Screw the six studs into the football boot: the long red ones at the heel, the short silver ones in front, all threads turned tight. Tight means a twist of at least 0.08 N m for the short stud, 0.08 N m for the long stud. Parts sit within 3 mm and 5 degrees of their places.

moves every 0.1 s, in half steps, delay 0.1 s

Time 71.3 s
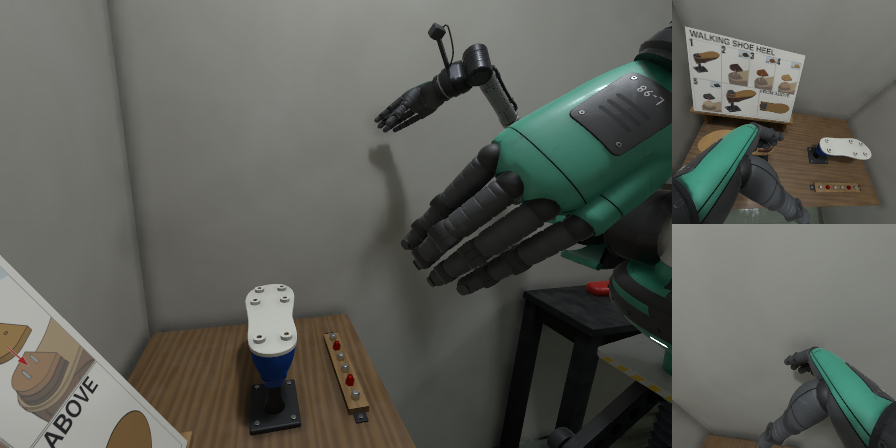C514 R528484454423564500493491599096t515488623i521606624m504606625r487607622l472604602e627499469 L528512315486568572585471544096t515512623i521394624m504394625r487393622l472396602e588543254

hold
Rm500498500
Ri498500500m500481499r500489501l500498501
Ri496500500m500456485r500458494l502476507
Ri495500500m502444462r502436467l506446496
Rm502457456r503448447l507438468
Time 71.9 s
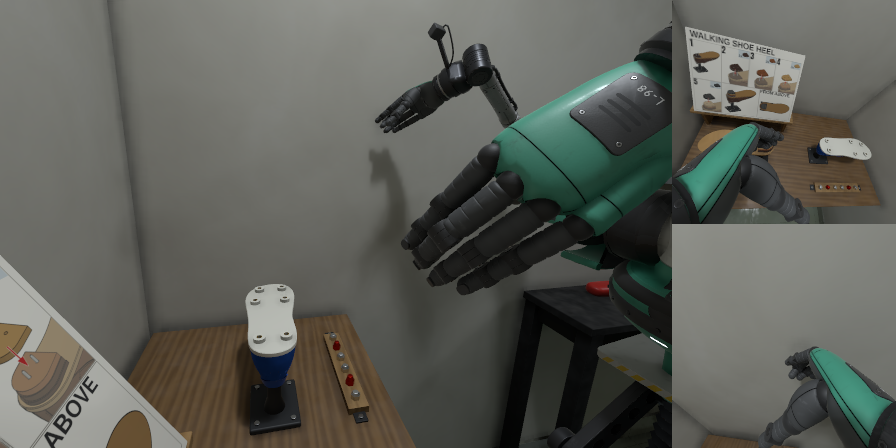C514 R528484454423564500493491599086t515488623i518605624m504574618r487579621l473590608e627499469 L528512315486568572585471544096t515512623i521394624m504394625r487393622l472396602e588543254

Ri498500500m502481468r502475456l504461454
Rl502488462
Rm500499494
Rm500500495r500501495l501500494
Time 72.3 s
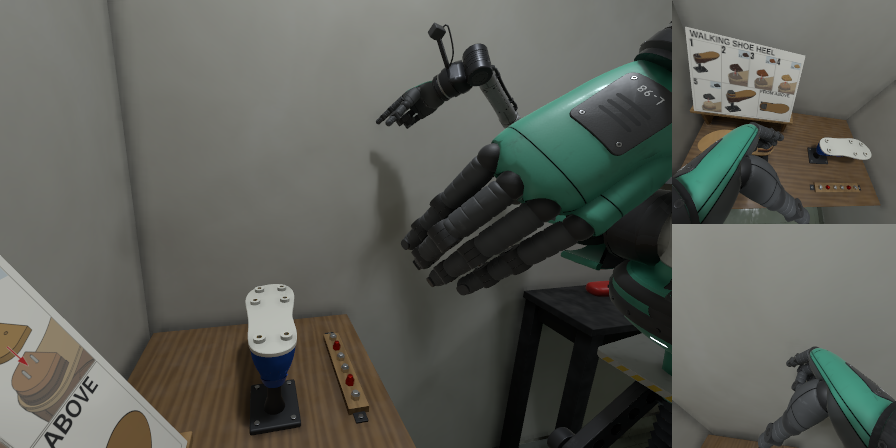C514 R528484454423564500493491599071t515488623i516605624m506544579r490539571l478539563e627499469 L528512315486568572585471544096t515512623i521394624m504394625r487393622l472396602e588543254

R502496499l500500498 L500496500
R503486501e492498506 L503486501e502490504
R503474501e485492511 L504474500e505478506
R505466502e485480511 L503462501e510466507
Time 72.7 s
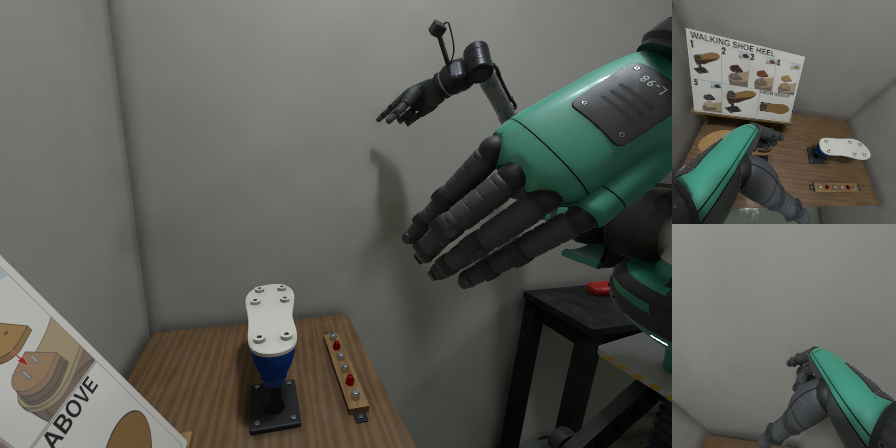C514 R528482454423564500493491599072t515488623i516605624m506544574r490540567l478539560e626499470 L528510315486568572585471544096t515512623i521394624m504394625r487393622l472396602e588542254

R504458500e489470510 L503456501e511458508
R502448499501500502500e487462506 L503450501e509452509
R500448500e489460505 L502450499498500501500e509452509
R500454500e491460504 L500454500e508454507
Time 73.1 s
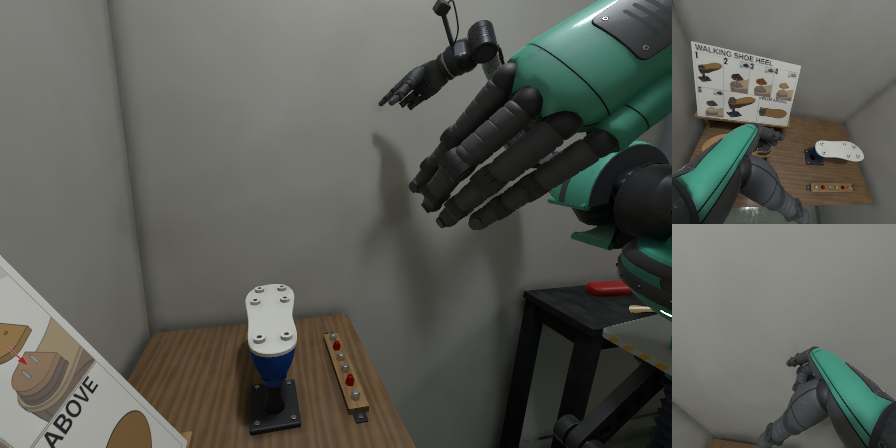C514 R529472454423563501493491599072t515488623i516605624m506544574r490540567l478539560e623493472 L529500315486568572585471544096t515512623i521394624m504394625r487393622l472396602e590532256

R498456501e495460503 L500456500e510458507
R500462500e495462504 L500462500e509462505
R500462500e497462504 L500460500e511460504
R499458498e496458502 L500460500e509458505
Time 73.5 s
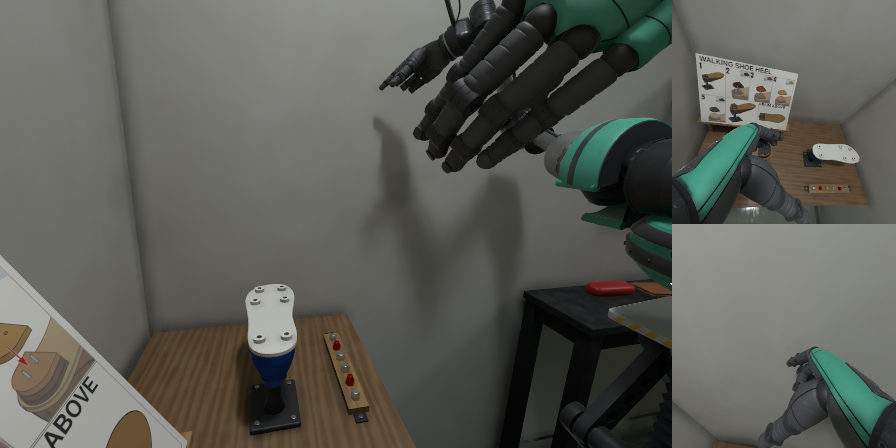C514 R529462454423563501493491599072t515488623i516605624m506544574r490540567l478539560e622484472 L529490315486568572585471544096t515512623i521394624m504394625r487393622l472396602e591522257

R499456498e496458502 L499458498e507458506
R500460500e496460502 L497460499e507460506
R498462501e497460504 L498460501e507460506
R498456501e498456501 L500458500e507458506
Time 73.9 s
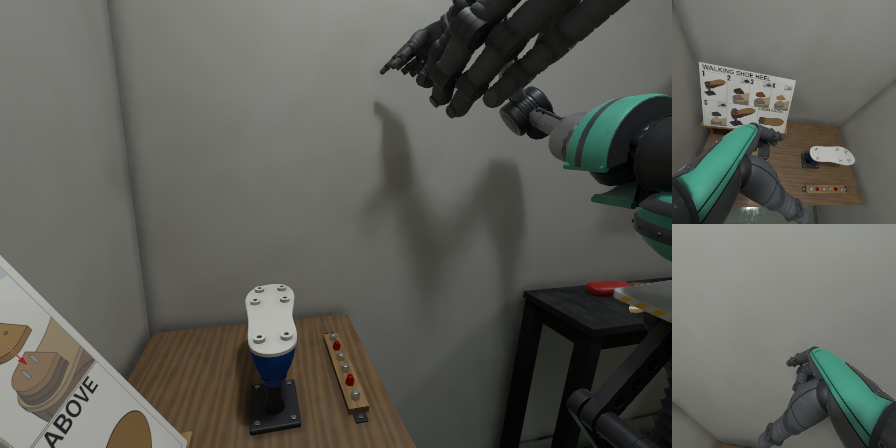C514 R528453454423563501493491599072t515488623i516605624m506544574r490540567l478539560e622475473 L529481315486568572585471544096t515512623i521394624m504394625r487393622l472396602e593513259

R500456500e498456501 L500456500e506458504
R499460498499500498500e496460502 L500460500502500499500e506460504
R499460498e496460502 L500460500e504460505
R497460499e498460501 L499462498e504460505
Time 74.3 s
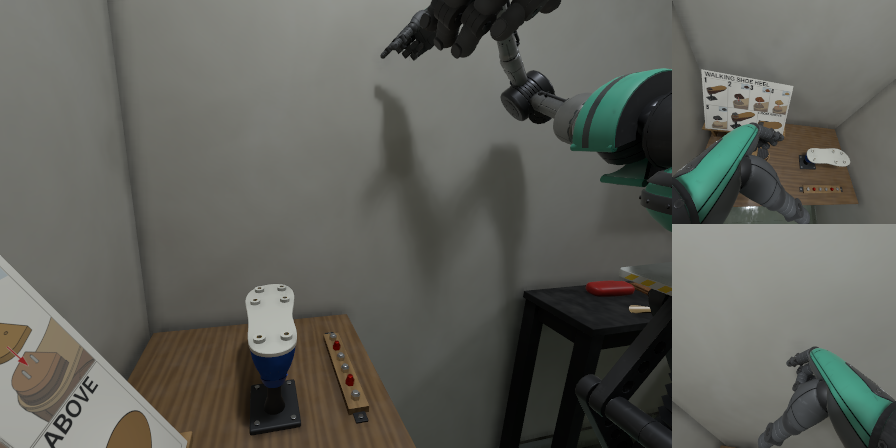C514 R528444454423564500493491599072t515488623i516605624m506544574r490540567l478539560e621466473 L529472315486568572585471544096t515512623i521394624m504394625r487393622l472396602e594504260

R497462499e496464502 L499464498e504464505
R500464500e496466502 L500462500e503464505
R500464500e496468502 L498462501e503464505
R500468500e493472503 L498470501e503470505
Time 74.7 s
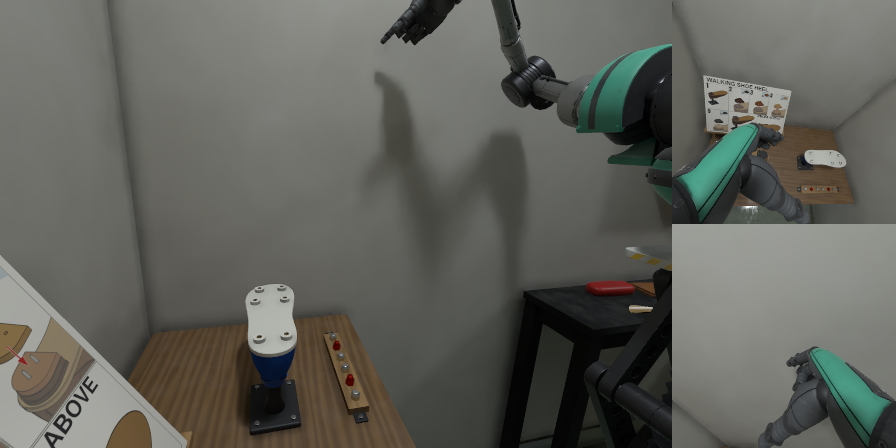C514 R528436454423564500493491599072t515488623i516605624m506544574r490540567l478539560e620457473 L528464315486568572585471544096t515512623i521394624m504394625r487393622l472396602e595496261

R500478500e489484505 L499480498e504478505
R497490499e490496502 Le503490505
R497498499 L500498500
hold
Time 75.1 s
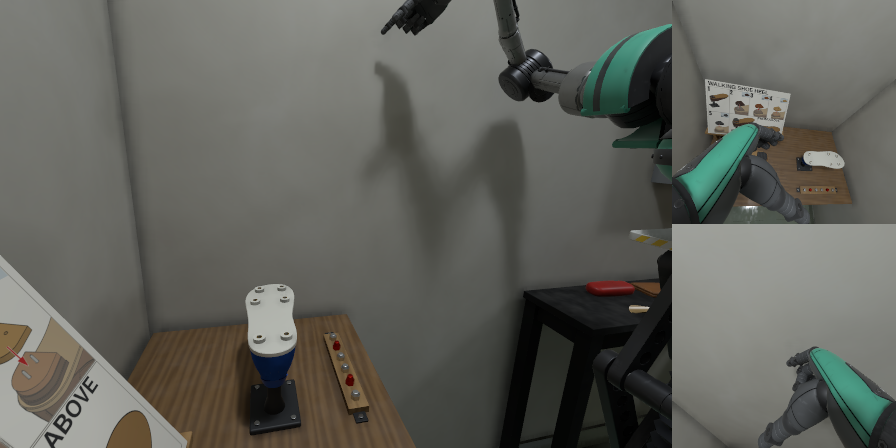C514 R528432454423564500493491599072t515488623i516605624m506544574r490540567l478539560e618453474 L528461314486568572585471544096t515512623i521394624m504394625r487393622l472396602e596491262

hold
hold
hold
R499500498500498500500
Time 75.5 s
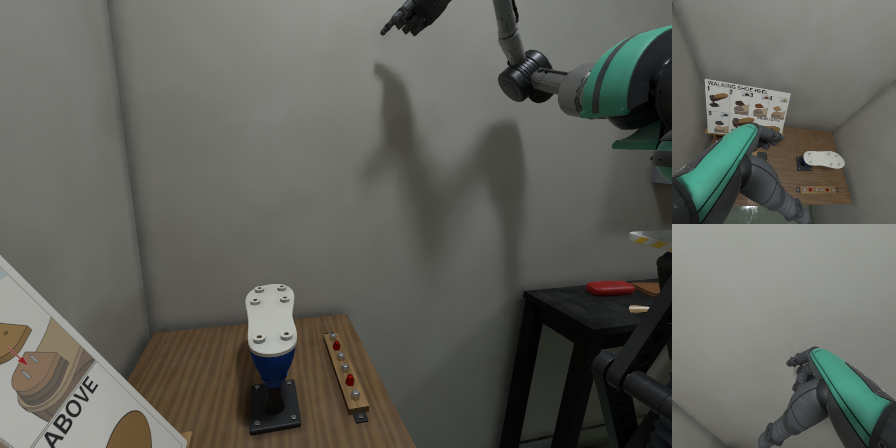C514 R527432454423564500493491599072t515488623i516605624m506544574r490540567l478539560e618454474 L528460315486568572585471544096t515512623i521394624m504394625r487393622l472396602e595491262

R493508494503494496500
R484520485505486491500
R473532475507476486500
R466546465509468481500e480520500
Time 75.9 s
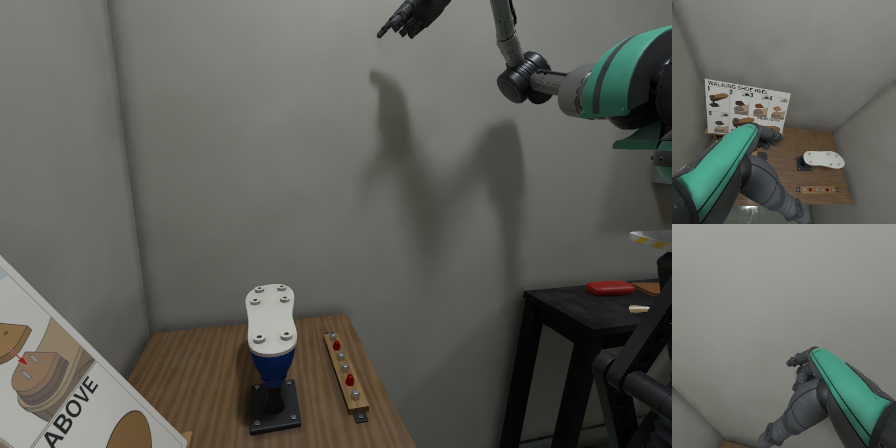C514 R525435451426567496485489598072t515488623i516605624m506544574r490540567l478539560e618455474 L528460315486568572585471544096t515512623i521394624m504394625r487393622l472396602e595491262

R461560454511460477500e474528501
R457572445513450476500
R457580436513442476500
R460592428514434478500 L500500500
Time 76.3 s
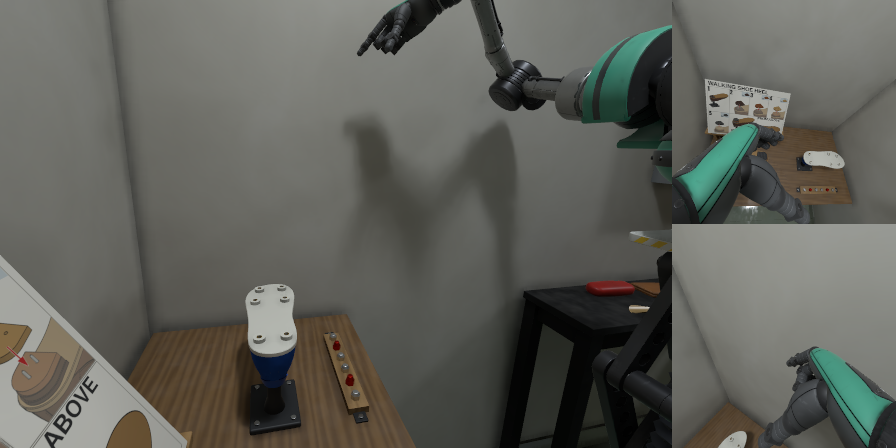C514 R517450440443580482452486587072t515488623i516605624m506544574r490540567l478539560e613460474 L528460315486568572585471544096t515512623i521394624m504394625r487393622l472396602e595491262

R466600423513428481500
R473604418513424485500e471570496
R480604414512422492500e480570496 Le500500500
R489604415509422500500e488574493
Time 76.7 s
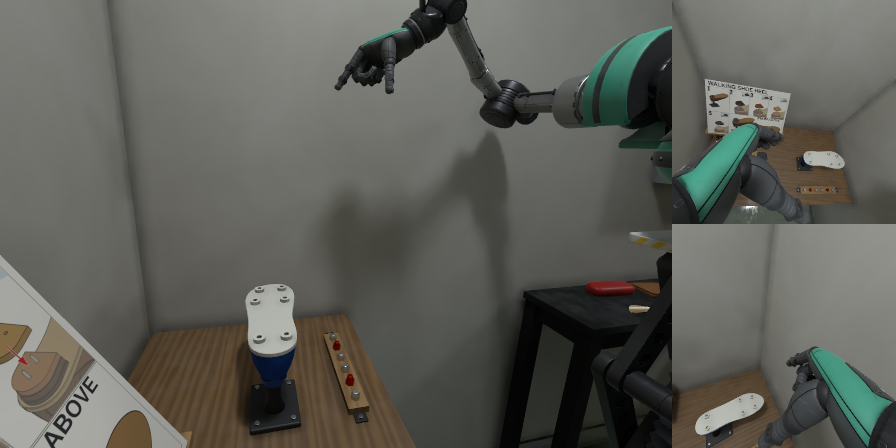C514 R511473423469589467413488548072t515488623i516605624m506544574r490540567l478539560e608471474 L528461315486568572585471544096t515512623i521394624m504394625r487393622l472396602e595491262

R495598418505424506500
R503594421502428514500e501584488
R508588428499434522500e509586487
R511580438496442529500e520584486
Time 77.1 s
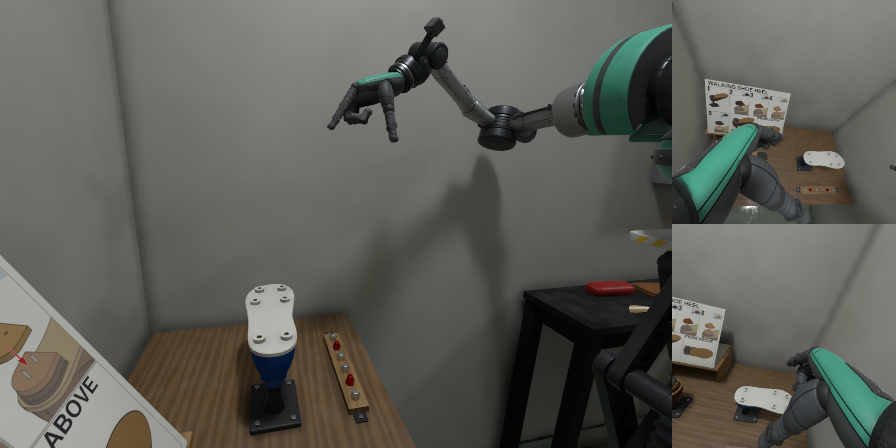C514 R511494405485590459402481495072t515488623i516605624m506544574r490540567l478539560e607486472 L528461315486568572585471544096t515512623i521394624m504394625r487393622l472396602e596491262

R509572449494450534500e528580485
R510564460492462539500e535574481
R509558472493474541500e544568481
R508554485493484541500e546560481
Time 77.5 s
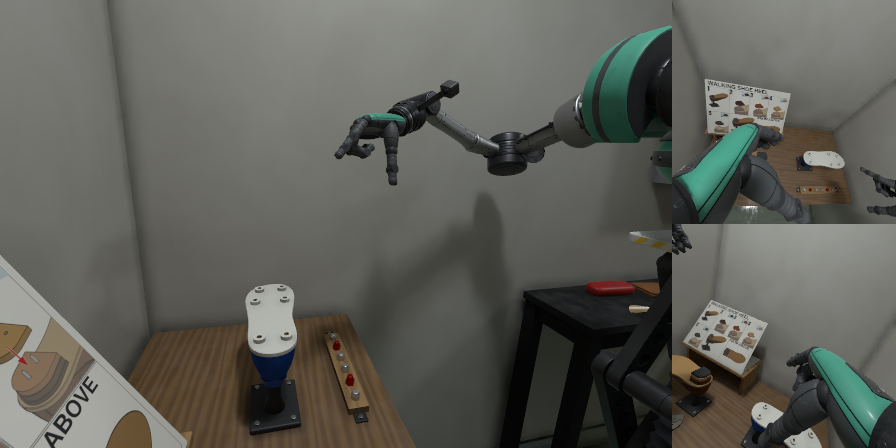C514 R513510395477584450417456465072t515488623i516605624m506544574r490540567l478539560e612503469 L528460315486568572585471544096t515512623i521394624m504394625r487393622l472396602e595491262

R506548495496492539500e548554480
R504546505500500538500e550548479
R503542512501506535500e549538482
R504540518503510530500e547532482
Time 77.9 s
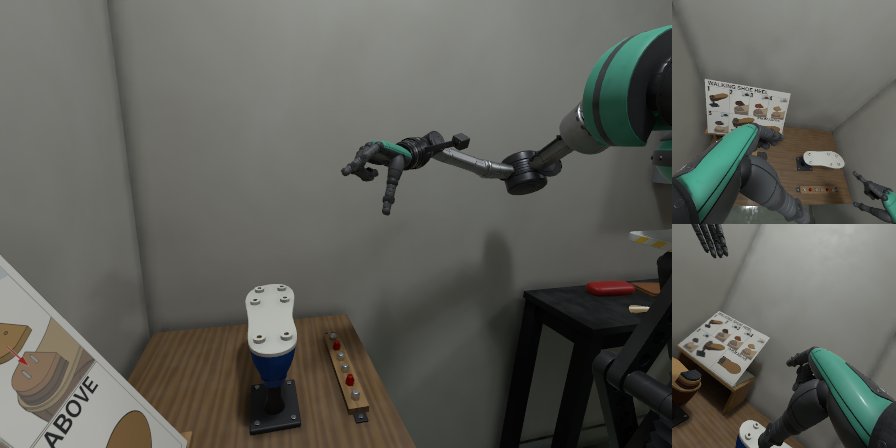C514 R513520394457573447435434462072t515488623i516605624m506544574r490540567l478539560e622514465 L528460315486568572585471544096t515512623i521394624m504394625r487393622l472396602e595491262

R504536522505514524500e543526484
R504530522505514520500e537520485
R504526522505514515500e532514487
R503522521506512513500e526510490
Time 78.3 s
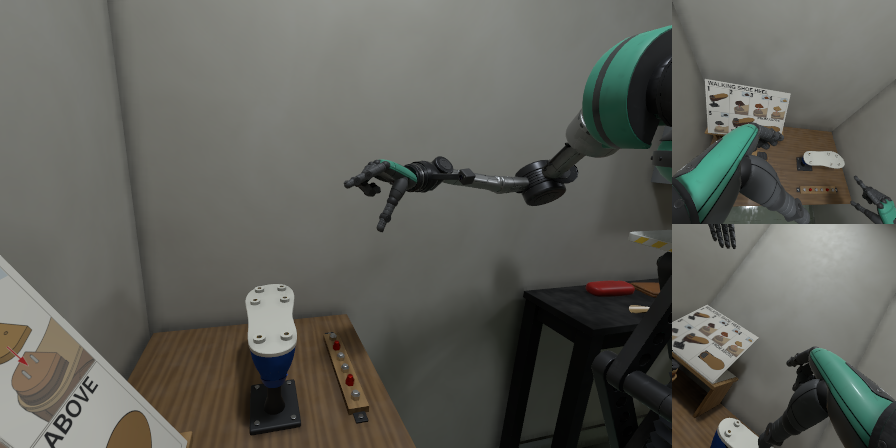C514 R513527399440566455443425466072t515488623i516605624m506544574r490540567l478539560e632520461 L528460315486568572585471544096t515512623i521394624m504394625r487393622l472396602e595491262

R502516514506508508500e519506493
R502510508504506503500e512504497
R502504504e504500500
R501502502500500500500e501500502
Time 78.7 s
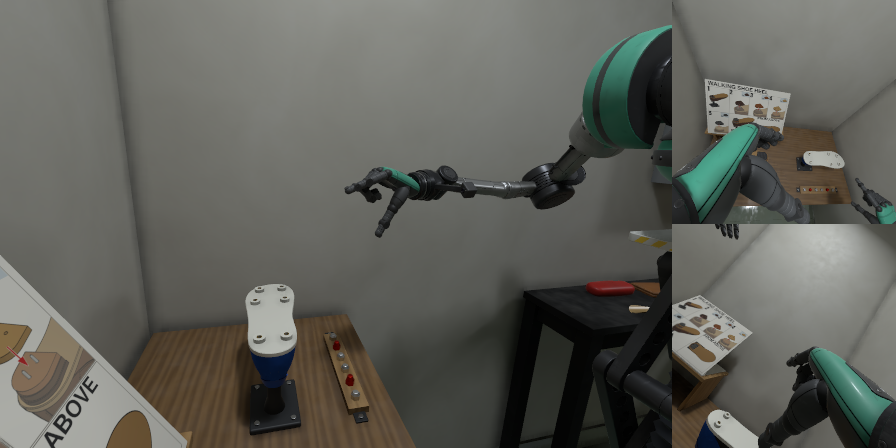C514 R513530402434564461445423467072t515488623i516605624m506544574r490540567l478539560e636522459 L528460315486568572585471544096t515512623i521394624m504394625r487393622l472396602e596491262

hold
hold
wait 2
B501500500
B506500500
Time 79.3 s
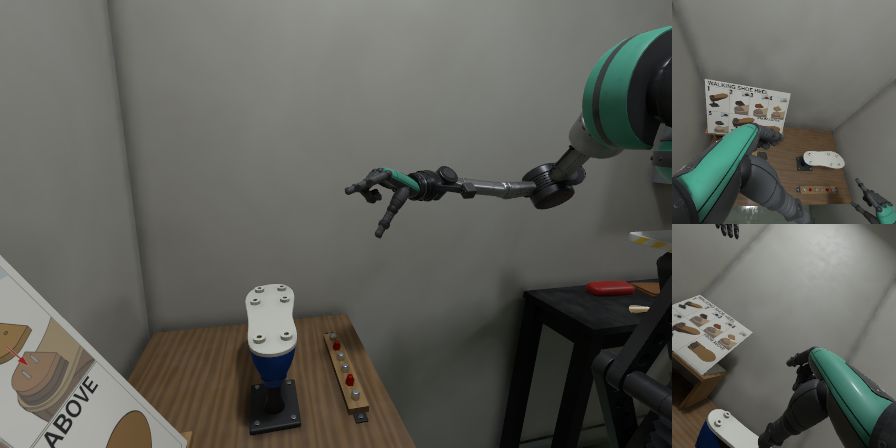C514 R513530402434564460445423467072t515488623i516605624m506544574r490540567l478539560e636522460 L528460315486568572585471544096t515512623i521394624m504394625r487393622l472396602e595491262

B513500500
B521500500
B527500500
B533500499
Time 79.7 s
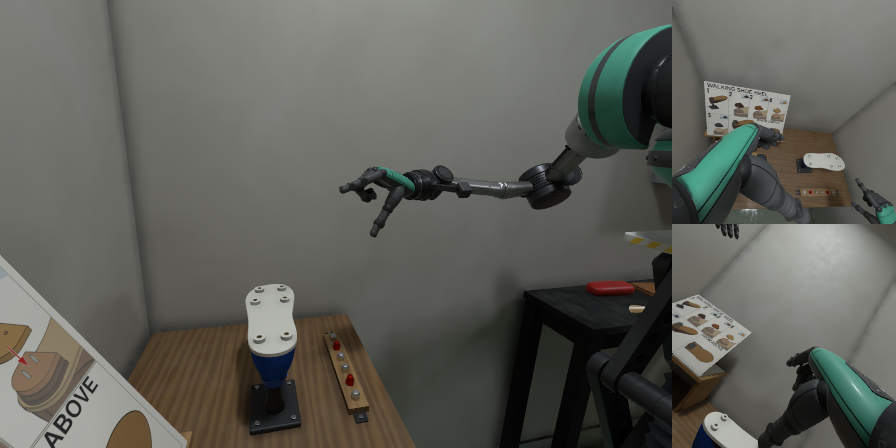C514 R509529401434563460446423467072t515488623i516605624m506544574r490540567l478539560e631522458 L525460314486568572585471544096t515512623i521394624m504394625r487393622l472396602e590491261

B536501499
R499500498 B538501499
B538500500
B537500500
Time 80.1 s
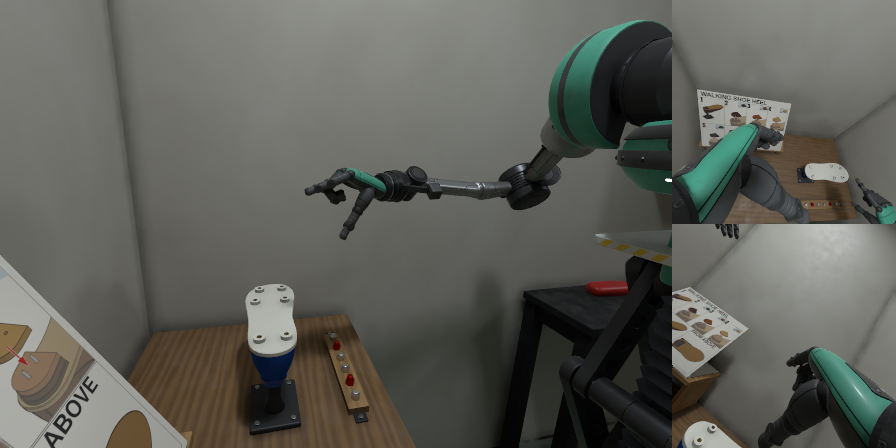C514 R494530397434564461445423467072t515488623i516605624m506544574r490540567l478539560e617522455 L508461310486568572585471544096t515512623i521394624m504394625r487393622l472396602e575491257

B533500500
B529500499
B523500499
B515501500
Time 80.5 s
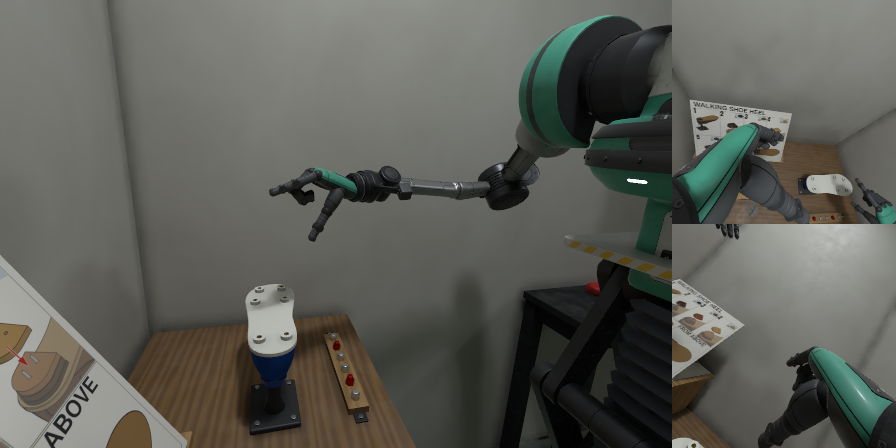C514 R479530394434564461445423467072t515488623i516605624m506544574r490540567l478539560e602522451 L493461306486568572585470543096t515512623i521394624m504394625r487393622l472396602e561491254

B507500500
hold
hold
hold
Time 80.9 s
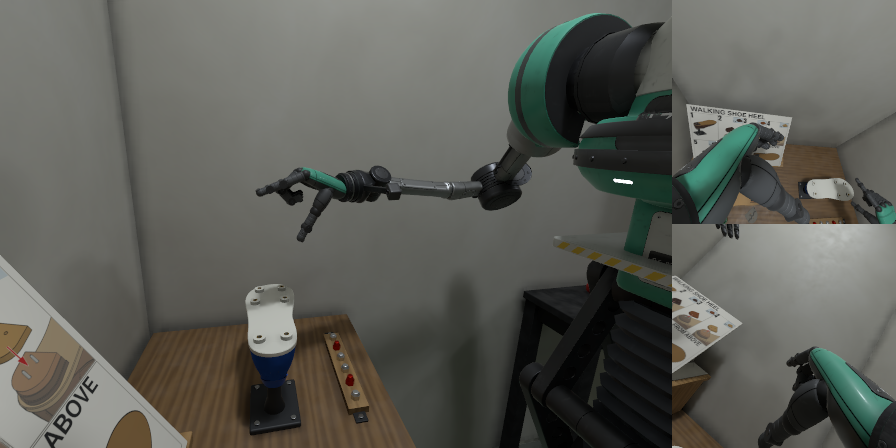C514 R475530393434564461445423467072t515488623i516605624m506544574r490540567l478539560e599522450 L490461305487568572585470543096t515512623i521394624m504394625r487393622l472396602e557491253

hold
hold
hold
hold
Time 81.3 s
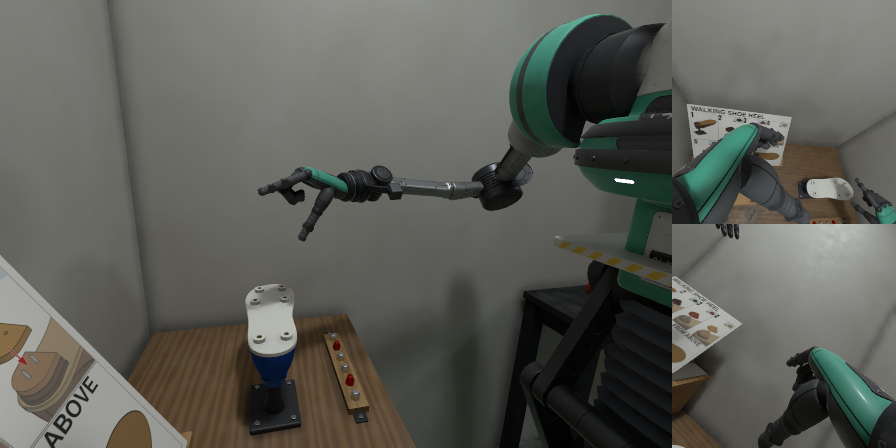C514 R476530393434564461445423467072t515488623i516605624m506544574r490540567l478539560e599522450 L490460306486568572585471543096t515512623i521394624m504394625r487393622l472396602e557491253

hold
hold
R507506501502500499500t500502500i500499500
R515512499503500496500t500507502i500493502
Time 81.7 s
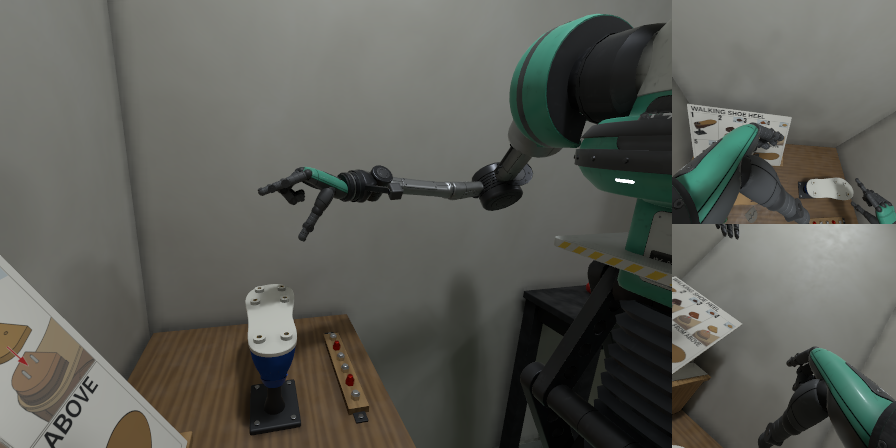C514 R476530393434564461445423467072t515488623i516605624m506544574r490540567l478539560e599522450 L490460306486568572585471543096t515512623i521394624m504394625r487393622l472396602e557491253

R525520497504498494500t500512501i500489501
R535526499505496491500t500514500i499486499
R542536500507496488500t500511497i499488495
R548544499510496484500t500509492i500488487
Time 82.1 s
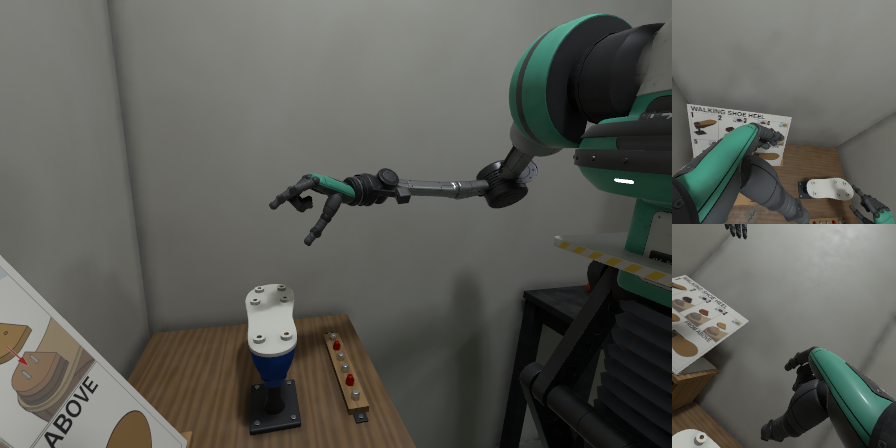C514 R481534393437568462443426465054t515499625i515593625m506544574r490540567l478539560e603520451 L490460306486568572585471543096t515512623i521394624m504394625r487393622l472396602e557491253

R548548499511494482500t500511485i501488484
R547550498513494481500t500510485i501490487
R546552498514494478500t501511489i501490494
R542554500516494477500t501512495i501491499
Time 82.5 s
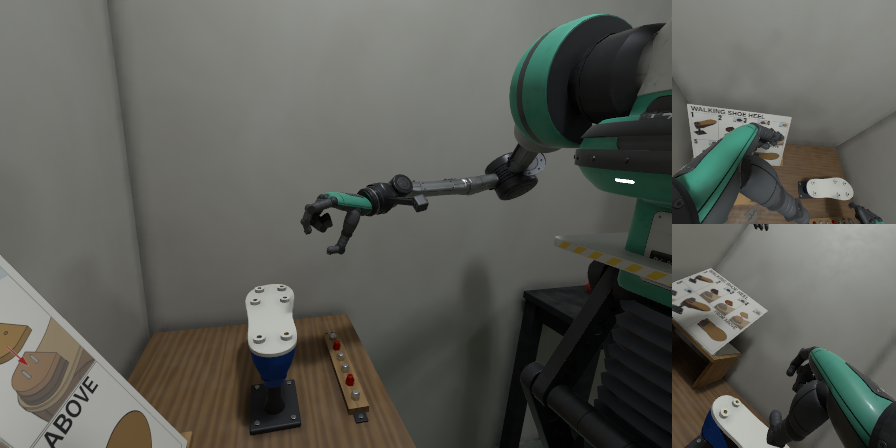C514 R492545393448578466435437456032t516514611i516577609m506544574r490540567l478539560e609515454 L490460306486568572585471543096t515512623i521394624m504394625r487393622l472396602e557491253

R539558499516492477500i500495500
R537560498518492476500t500503500i500497500
R532562498518492476500
R528562498518492476500t500499500
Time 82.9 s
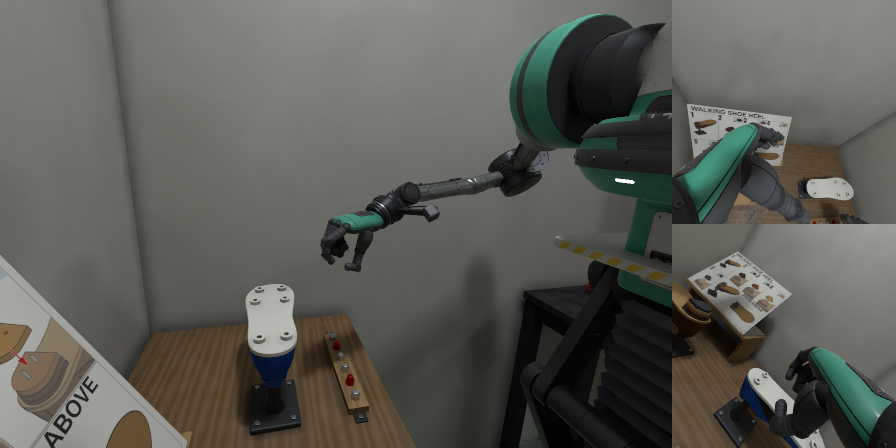C514 R501558393464589473429455446017t516524606i517570608m506544574r490540567l478539560e611514455 L490460306486568572585471543096t515512623i521394624m504394625r487393622l472396602e557491253

R523564498518492476500t501502500i500499500
R517566499518494478500t501502499i501496499m500500499r500500499l501500499
R512570497517494481500t500501500i500499500m501500500l501500500e470520492
R507570497516494482500t500502499i500497499e466522489
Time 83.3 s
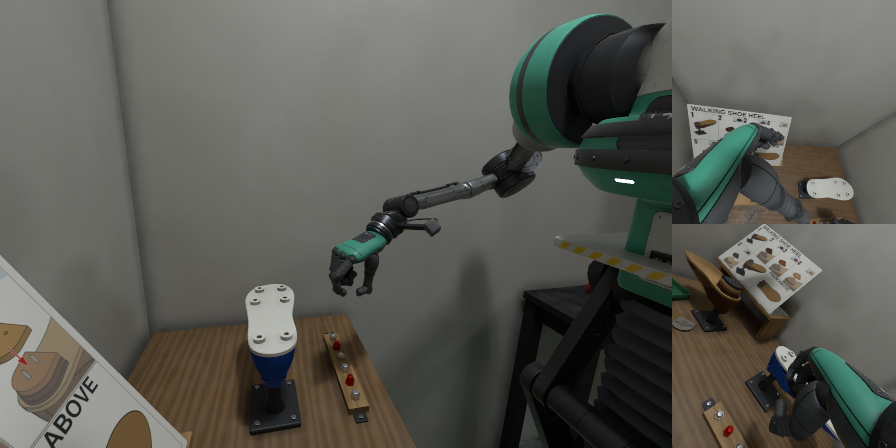C514 R507573393481597484426475438016t517525606i517568608m506544574r490540566l479539560e606515455 L490460306486568572585471543096t515512623i521394624m504394625r487393622l472396602e557491253

R504570498516494482500t500501500i500501500m500500501e464522488
R499570498515494484500e463524487
R499572498512494488500i500502501e467528480
R499572498510496489500
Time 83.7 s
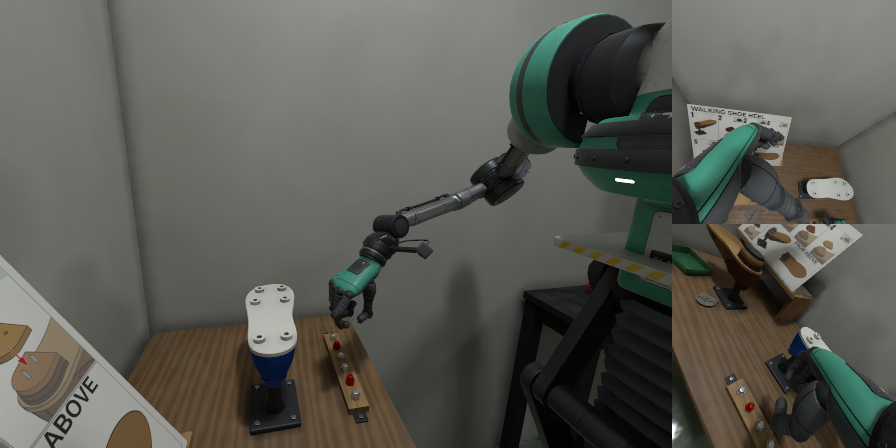C514 R508589393494600495426493433014t517526606i517567607m506543574r490540566l479539560e598520452 L490460306486568572585471543096t515512623i521394624m504394625r487393622l472396602e557491253

R499568498
R501566497
R502558499
R500548500
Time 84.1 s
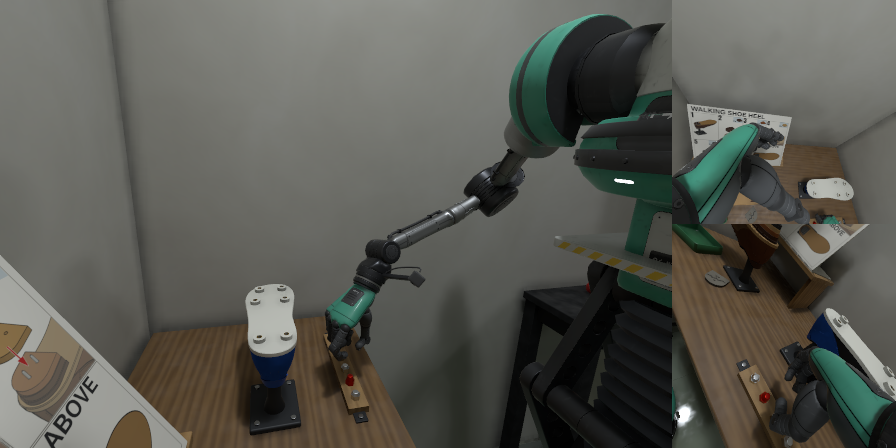C514 R508604393500600500428500431014t517526606i517568608m506543575r490540566l479539560e594526447 L490460306486568572585471543096t515512623i521394624m504394625r487393622l472396602e557491253

R500534500
R502524499
hold
R500502500
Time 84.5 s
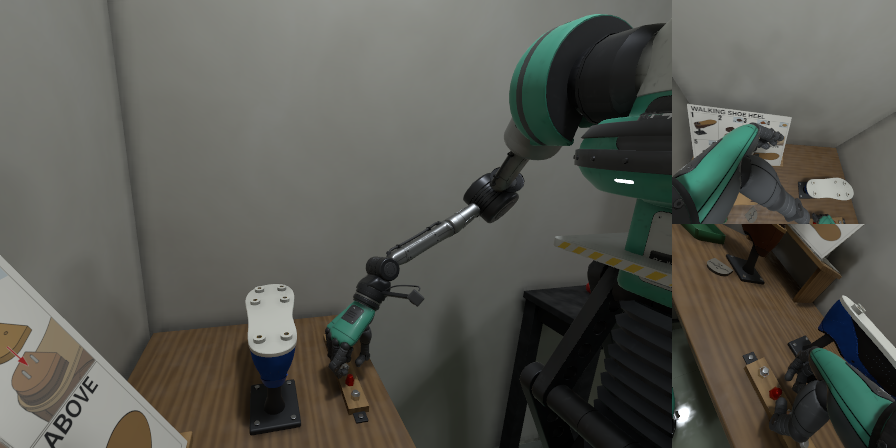C514 R509613393500600500427500431014t517526606i517568608m506543575r490540566l479539560e593528444 L490460306486568572585471543096t515512623i521394624m504394625r487393622l472396602e557491253

hold
hold
R498510501
R498522501
R498526501
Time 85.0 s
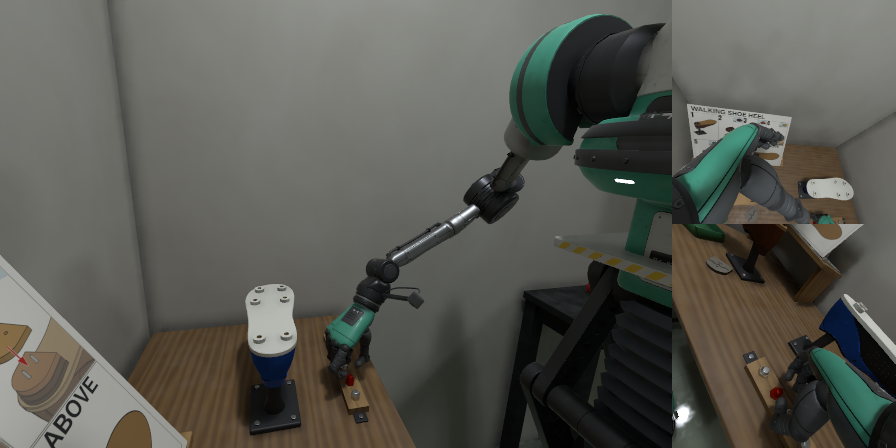C514 R508614393499600500427500431014t517526606i517568608m506543575r490540566l479539560e593529444 L490460306486568572585471543096t515512623i521394624m504394625r487393622l472396602e557491253

R498524501
R500520500
R502514499t500502500i500497500
R500506500t500505500i500495500
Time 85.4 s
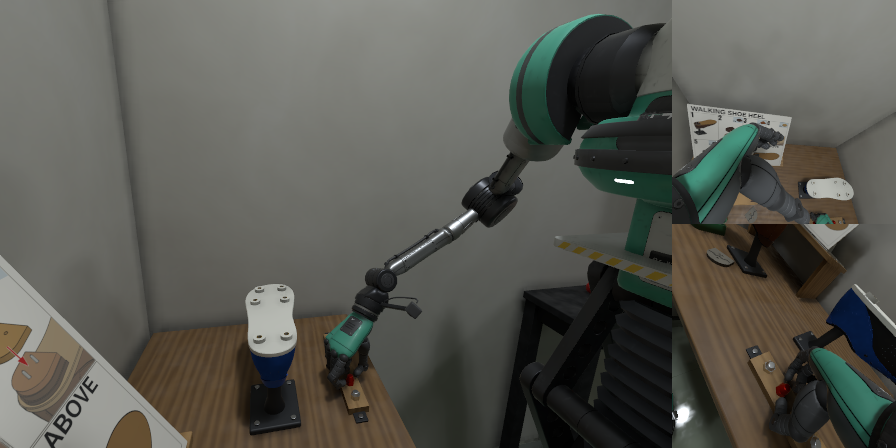C514 R508619394500600500427500431014t517526606i517568608m506543575r490540566l479539560e591531442 L490460306486568572585471543096t515512623i521394624m504394625r487393622l472396602e557491253

Ri500495500
Ri500495500
R501500502502500499500i501495500
Ri501495500
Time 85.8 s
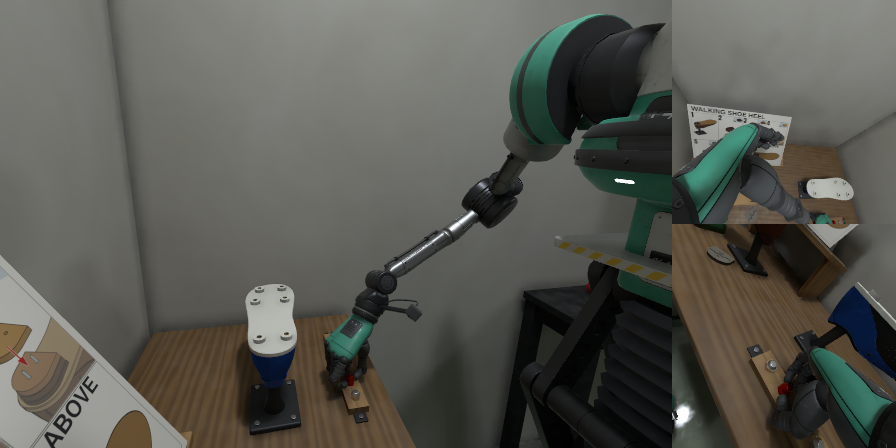C514 R508620393499600500427500431007t517531606i518563608m506543574r490540566l479539560e591531442 L490460306486568572585471543096t515512623i521394624m504394625r487393622l472396602e557491253

R500500500i500497500
Ri500499499m500500499l500500499
Rt501502498i500498498m500500497r500500497l500500497
R500494500
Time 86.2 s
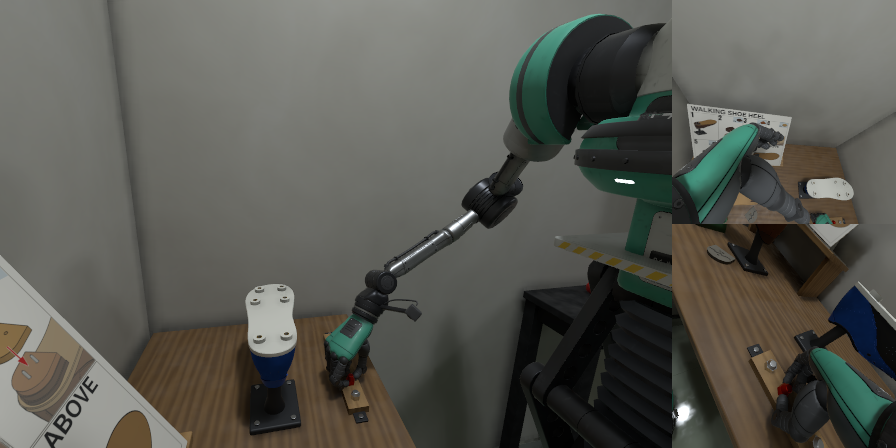C514 R508620394500600501427500431006t517531606i518560608m506543574r490540566l479539559e591531441 L490460306486568572585471543096t515512623i521394624m504394625r487393622l472396602e557491253

R500484500t501504499i501496499m500500497r500500497
R500474500t500503500m500500497r500500497l501501498
R500464500m500500497l501501498
R502446499t500503499i501495498m500500497r500500497l501501498
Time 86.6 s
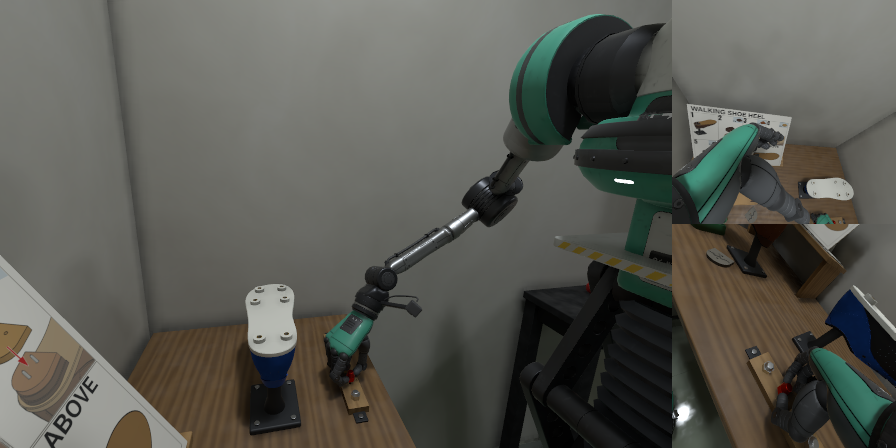C514 R508617394500600501427500431005t518532606i518560608m506544571r490540562l479539556e592530443 L490460306486568572585471543096t515512623i521394624m504394625r487393622l472396602e557491253

R500428500m500500497r500500497l500500498
R497412499e510474526
R491402495m500500497r500501498l500501498
R480396490
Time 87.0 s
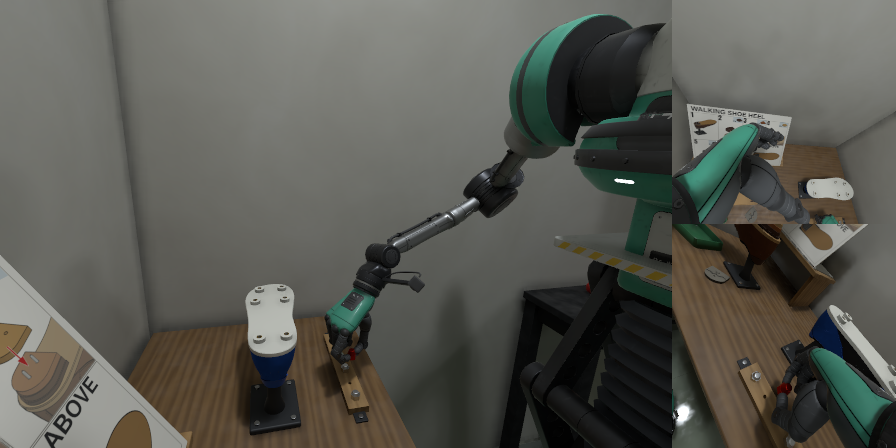C514 R508602393499600501427500431004t518532606i519560608m506544567r490540559l479540554e594525448 L490460306486568572585471543096t515512623i521394624m504394625r487393622l472396602e557491253

R466398483
R448410474m500501499r500501499
R433426465500494500500
R424448460500468500500e409508474
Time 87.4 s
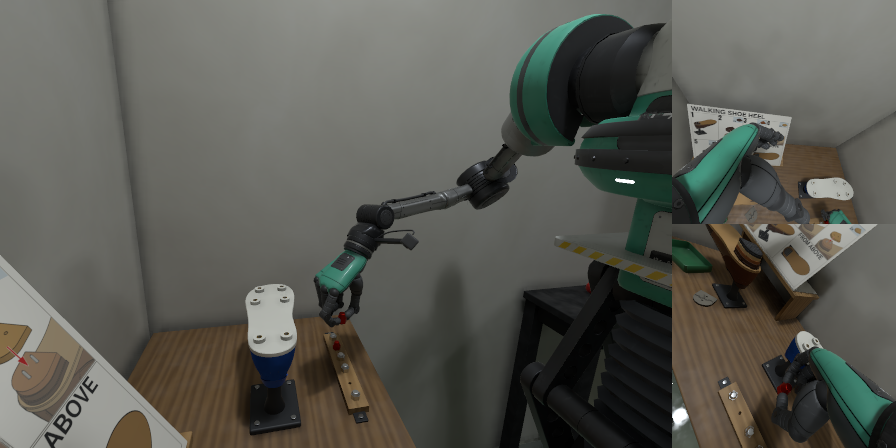C514 R501581390499600501427500431004t518532606i519560608m506544565r490541558l479541552e588522451 L490460306486568572585471543096t515512623i521394624m504394625r487393622l472396602e557491253

R421466458500440500500e390506459
R424482460497416499500e379504440
R429492462498402501500e376500419
R436498462496400502500
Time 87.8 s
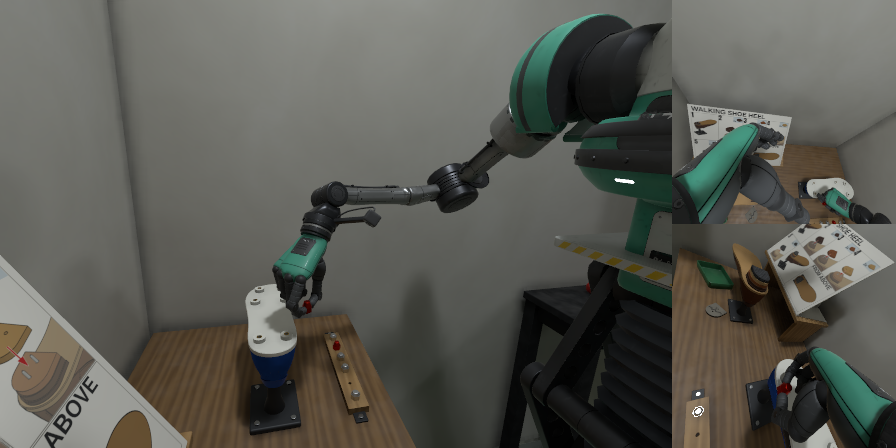C514 R484573381500600501459501409005t518532606i519560608m506545564r490542558l479541552e566523442 L490460306486568572585471544096t515512623i521394624m504394625r487393622l472396602e557491253

R438498463496408502500
R445504466498426501500
R454512473501446502500
R475518485501472502500
